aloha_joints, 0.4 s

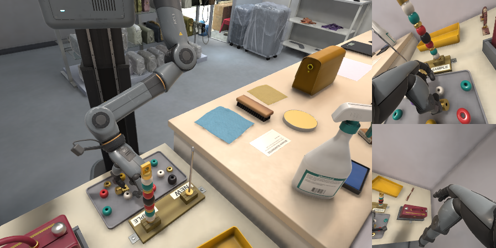R joints 77 64 -36 101 -109 98 -134, 549 -130 551, 0 0 -100, 100 0 0, 96, tips 17 -13 122, 29 106 123, 6 107 125, -18 107 121. L joints 29 19 -67 81 -1 -88 124, 539 62 34, 11 -9 -99, -61 -79 1, 20, tips 17 -21 108, 26 -72 109, 6 -44 75, -13 -40 66. Torso joints 792. Base. Camera 977 97 606, -76 22 -61, 24 97 4
[0.508, 0.326, -1.162, 1.406, -0.024, -1.531, 2.157, 0.21, 0.017, -0.021, 0.108, 0.026, -0.072, 0.109, 0.006, -0.044, 0.075, -0.013, -0.040, 0.066, 1.348, 1.116, -0.623, 1.758, -1.903, 1.715, -2.334, 1.00, 0.017, -0.013, 0.122, 0.029, 0.106, 0.123, 0.006, 0.107, 0.125, -0.018, 0.107, 0.121, 0.792, 0.000, 0.000, 0.000]

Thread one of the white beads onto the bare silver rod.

[0.504, 0.441, -1.198, 1.502, -0.022, -1.363, 1.987, 0.21, 0.017, -0.021, 0.107, 0.026, -0.072, 0.108, 0.006, -0.044, 0.075, -0.013, -0.040, 0.067, 1.348, 1.117, -0.623, 1.758, -1.903, 1.714, -2.334, 1.00, 0.017, -0.013, 0.122, 0.029, 0.106, 0.124, 0.006, 0.107, 0.125, -0.018, 0.107, 0.121, 0.792, 0.000, 0.000, 0.000]
